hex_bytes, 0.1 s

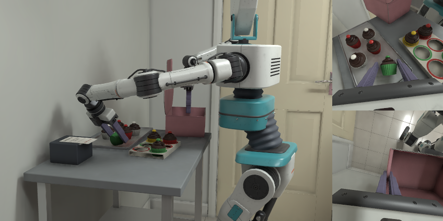R 121 338 1990, -1 100 0, -12 0 -99, 9. L -195 386 1570, 41 77 48, 75 0 -66, 68. Base. Camera 418, 0 17 99, 100 -1 0

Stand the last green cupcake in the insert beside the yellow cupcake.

800800800800800800F398037FE7FB80F71580677A800800800
